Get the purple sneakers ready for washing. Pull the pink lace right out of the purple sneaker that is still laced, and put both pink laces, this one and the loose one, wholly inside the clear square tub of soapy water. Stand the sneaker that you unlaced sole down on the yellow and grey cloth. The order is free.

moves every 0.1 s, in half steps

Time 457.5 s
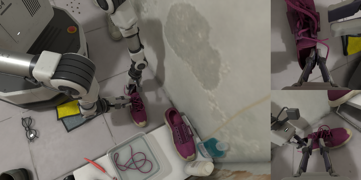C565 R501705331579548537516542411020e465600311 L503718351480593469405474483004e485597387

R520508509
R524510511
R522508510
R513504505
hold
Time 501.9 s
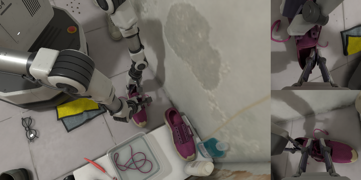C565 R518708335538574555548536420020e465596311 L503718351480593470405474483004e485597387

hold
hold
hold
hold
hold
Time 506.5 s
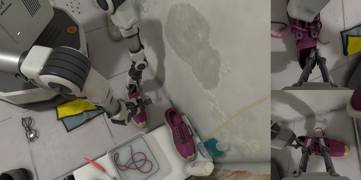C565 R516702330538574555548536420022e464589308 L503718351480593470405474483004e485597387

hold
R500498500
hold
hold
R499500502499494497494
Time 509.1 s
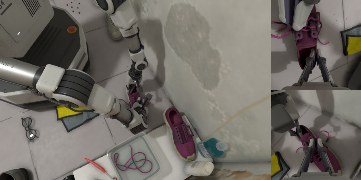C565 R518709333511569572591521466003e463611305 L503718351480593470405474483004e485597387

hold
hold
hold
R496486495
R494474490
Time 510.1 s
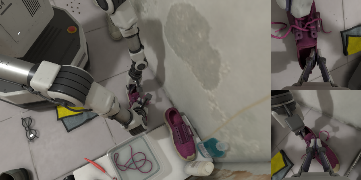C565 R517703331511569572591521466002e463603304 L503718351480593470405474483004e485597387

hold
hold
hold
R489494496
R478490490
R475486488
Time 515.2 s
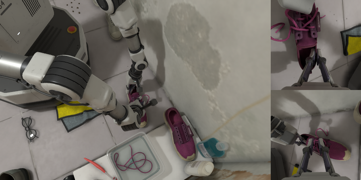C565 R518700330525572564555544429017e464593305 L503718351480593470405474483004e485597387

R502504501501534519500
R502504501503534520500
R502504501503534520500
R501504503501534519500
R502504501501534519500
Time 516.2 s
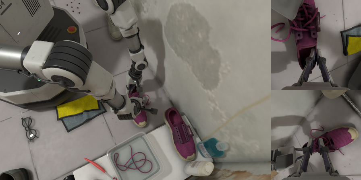C565 R519703330533582547487554417017e465588312 L503718351480593470405474483004e485597387

R501504503500530516500
R500508504500522512500
R501514507501512507500
R501522510
R500524512
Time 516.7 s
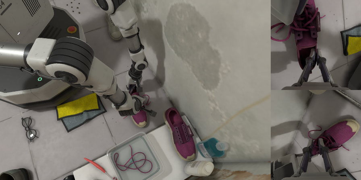C565 R520706332533584543468552421017e465590315 L503718351480593470405474483004e485597387

R498516508
R498506503
hold
hold
R499500502500500500483
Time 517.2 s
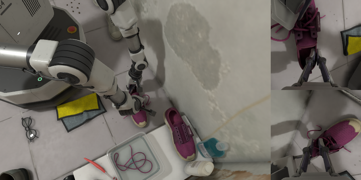C565 R519708333533584543468552421017e466592316 L503718351480593470405474483004e485597387

hold
hold
hold
hold
hold
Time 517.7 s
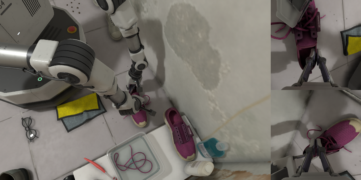C565 R519708333533584543468552421003e466592316 L503718351480593470405474483004e485597387

hold
hold
hold
hold
hold
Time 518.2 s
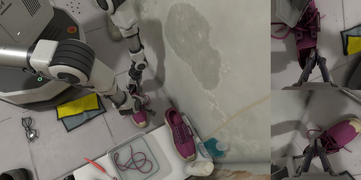C565 R519708333533584543468552421003e466592316 L503718351480593470405474483004e485597387

R498482492
R496468486
R497460485
R496464486
R498476492
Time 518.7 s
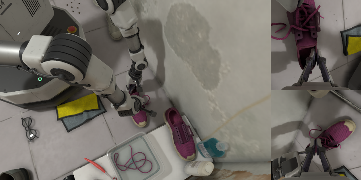C565 R519701330533584542468552421003e465586314 L503718351480593470405474483004e485597387

hold
R500498500
hold
hold
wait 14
R488486493
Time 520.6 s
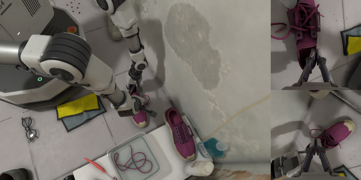C565 R519700329533584543468552421003e465585314 L503718351480593470405474483003e485597387

R477472487
R472464484
R471468486
R471470486
R476472489
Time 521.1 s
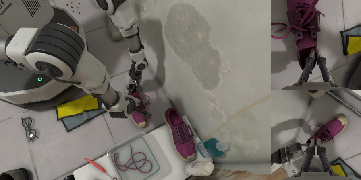C565 R512692325533584542468552421003e462576312 L503718351480593470405474483003e485597387

R485482494
hold
hold
hold
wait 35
R500498500500500500517
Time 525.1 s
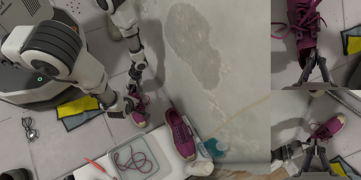C565 R511691325533584543468552421003e461573311 L503718351480593470405474483003e485597387

hold
hold
hold
hold
hold
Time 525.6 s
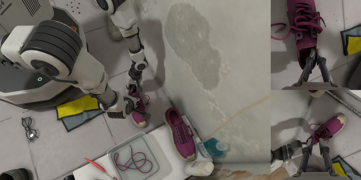C565 R511691325533584543468552421020e461573311 L503718351480593470405474483003e485597387

hold
hold
hold
R501502503
R510514506
R522526510
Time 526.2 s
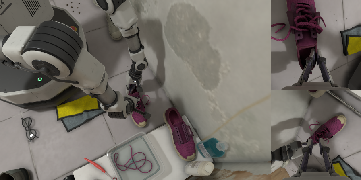C565 R512692325533584543468552421020e462574311 L503718351480593470405474483003e485597387

R524530511
R520524509
R512512507
hold
hold
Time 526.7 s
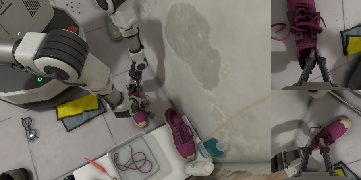C565 R516697327533584543468552421020e464581313 L503718351480593470405474483004e485597387

hold
R495508513500500500496
R491516527
R491522527
R495520520
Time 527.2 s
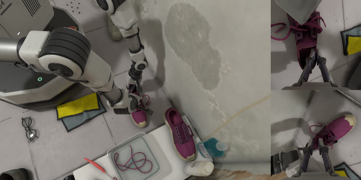C565 R515701332533584543468552421016e464583316 L503718351480593470405474483004e485597387

R496522516
R498520512
R499512506
hold
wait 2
R500498500500500500484
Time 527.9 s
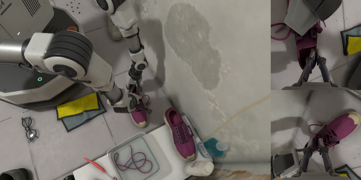C565 R514704334533584543468552421016e465586317 L503718351480593470405474483004e485597387

hold
hold
hold
hold
hold
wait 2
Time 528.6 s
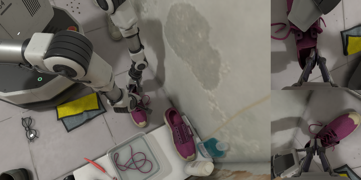C565 R515704334533584543468552421002e465586317 L503718351480593470405474483004e485597387

R504484493
R509468484
R512460479
R511462481
R506476490
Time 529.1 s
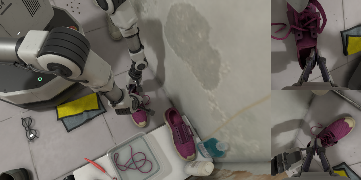C565 R517698330533584543468552421002e464581315 L503718351480593470405474483004e485597387

hold
hold
hold
R503482495497492494500
R507464488494484490500
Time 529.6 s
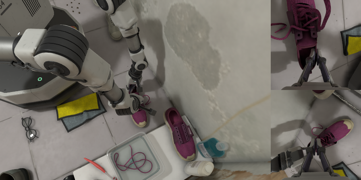C565 R518694329533584543472552419002e464580315 L503718351480593470405474483003e485597387

R509452484493480487500
R510448483494476485500
R510446483494474485500
R512448484494476485500
R511456485493480487500
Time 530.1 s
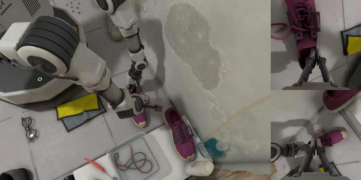C565 R520682325535582545496549413002e461571311 L503718351480593470405474483003e485597387

R507466488494484490500
R503482495
hold
hold
R500498500
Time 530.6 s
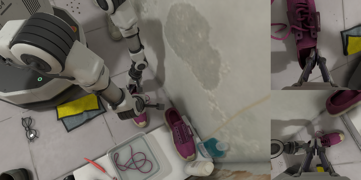C565 R521678323535582545503548412002e460568310 L503718351480593470405474483004e485597387

hold
hold
hold
hold
hold
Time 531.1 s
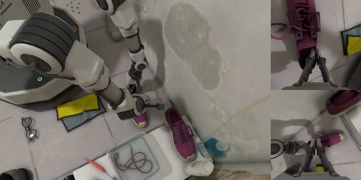C565 R521678323535582545502548412002e460568310 L503718351480593470405474483004e485597387

hold
hold
hold
hold
hold
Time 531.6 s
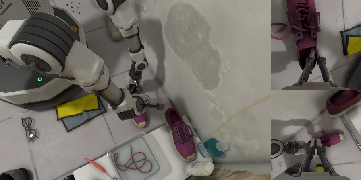C565 R521678323535582545502548412002e460568310 L503718351480593470405474483004e485597387

hold
hold
hold
hold
hold
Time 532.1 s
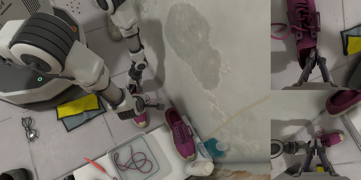C565 R521678323535582545502548412002e460568310 L503718351480593470405474483004e485597387

hold
hold
hold
R510506506499496490500
R524516511496492482500
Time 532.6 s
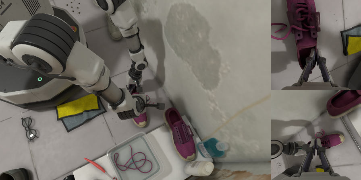C565 R523679324537581546506547412002e460569310 L503718351480593470405474483004e485597387

R535524515496488475500
R541526516494488469500
R543530517494488467500
R540532518493488468500
R537536521495490476500
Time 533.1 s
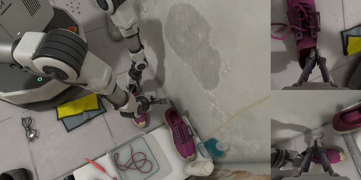C565 R533687329551572547527538412002e463580312 L503718351480593470405474483004e485597387

R534540521497496485500
R528546523499498493500
R526550524
R522548522
R518542517
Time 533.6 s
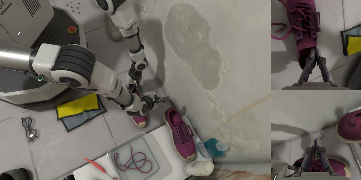C565 R540700334553570548531537412002e466596315 L503718351480593470405474483004e485597387

R510524510
hold
R499498502
hold
hold
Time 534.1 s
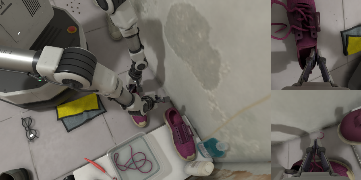C565 R541702336554570547530536412002e466600316 L503718351480593470405474483004e485597387

hold
R498500499500500500513
hold
hold
R500498500
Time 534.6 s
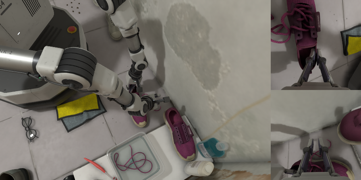C565 R541702335554570547530537412015e466600316 L503718351480593470405474483004e485597387

hold
hold
hold
hold
hold
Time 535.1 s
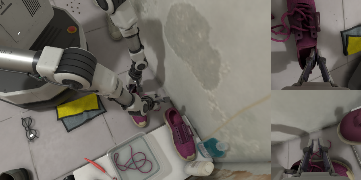C565 R541702335554570547530537412015e466600315 L503718351480593470405474483004e485597387

R478494490501504498500
R454488479502506497500
R442486472505508496500
R442490472505506496500
R440500476505506496500
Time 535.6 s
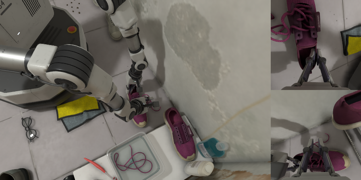C565 R529700329559567546527538411015e465593312 L503718351480593470405474483004e485597387

R437508481505506496500
R435518484506508497500
R441520487504508497500
R444522489504506497500
R454518492504504497500
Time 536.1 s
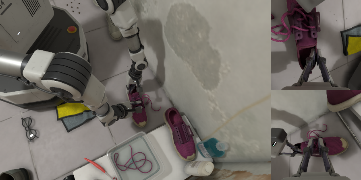C565 R514705326564563545522541411015e464593306 L503718351480593470405474483004e485597387

R472510496
hold
hold
hold
R502516505
R505530512
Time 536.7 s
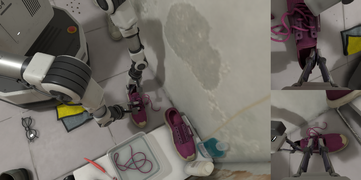C565 R512707326564562545522541412015e464595305 L503718351480593470405474483004e485597387

R504534514
R503524511
R501514507
hold
hold
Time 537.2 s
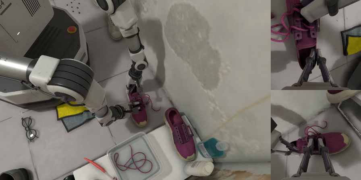C565 R513711327565562544522541411015e464600306 L503718351479593470405473482004e485597387

R496510507
R496510507501500503500
hold
hold
hold
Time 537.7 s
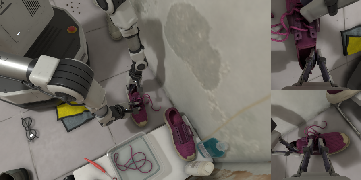C565 R513711327565562544521541411015e464600306 L503718351479593471406473481004e485597387

R496510507501498503485
hold
R495508509
hold
hold
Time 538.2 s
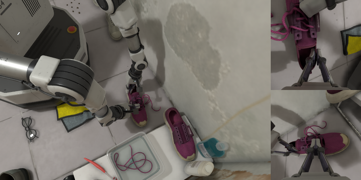C565 R513712327565562544521540411000e464600306 L503718351479593471405473482004e485597387

hold
hold
hold
hold
hold
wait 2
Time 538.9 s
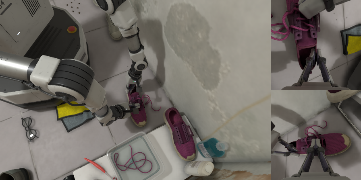C565 R513712327565562544521541411000e464600307 L503718351479593471405473483004e484597387

R496496503501496507513
R501490498498494512500
R503486495497494514500
R504484493498494512500
R500488496
